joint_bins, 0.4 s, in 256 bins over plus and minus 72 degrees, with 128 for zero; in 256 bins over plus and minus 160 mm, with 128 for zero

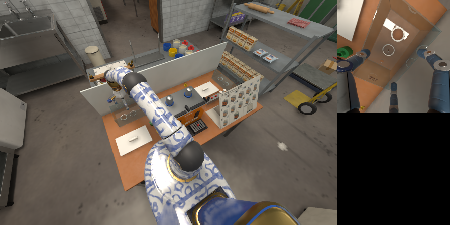R joints -10 64 5 57 -5 60 14, 656 133 153, -2 0 -100, 100 2 -2, 115, tips 0 -66 147, 57 33 146, -57 33 147. Torso joints 587. Base. Camera 1 117 878, 47 -27 -84, -49 -87 0

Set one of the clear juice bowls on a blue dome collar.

128 129 127 128 128 127 129 208 128 128 128 128 128 128 128 128 128 128 128 128 128
